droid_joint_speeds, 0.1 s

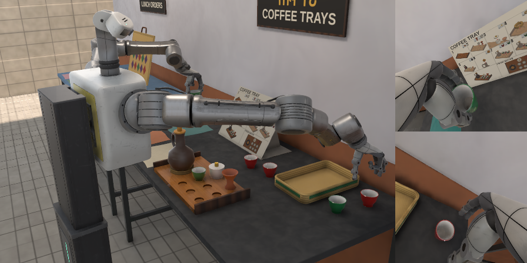R joints 75 57 -100 69 62 -39 70, 823 -444 144, -1 -1 -100, 95 -33 0, 85, tips 10 1 134, 26 101 136, 7 102 136, -11 43 71. L joints 70 88 -68 98 -106 58 -134, 638 427 303, 1 0 -100, -98 -21 -1, 49, tips 13 -16 134, 26 -81 135, 7 -83 135, -11 -47 60. Torso joints 785. Base. Camera -377 -1197 828, 50 79 -36, 84 -55 -4

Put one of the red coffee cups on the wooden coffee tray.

[-0.07, -0.14, 0.01, -0.24, 0.07, 0.07, -0.11, 0.18, 0.000, 0.000, 0.000, 0.000, 0.000, 0.000, 0.000, 0.000, 0.000, 0.000, 0.000, 0.000, 0.00, -0.01, 0.00, -0.01, 0.00, 0.00, -0.01, 0.67, 0.000, 0.000, 0.000, 0.000, 0.000, 0.000, 0.000, 0.000, 0.000, 0.000, 0.000, 0.000, 0.000, 0.000, 0.000, 0.00]
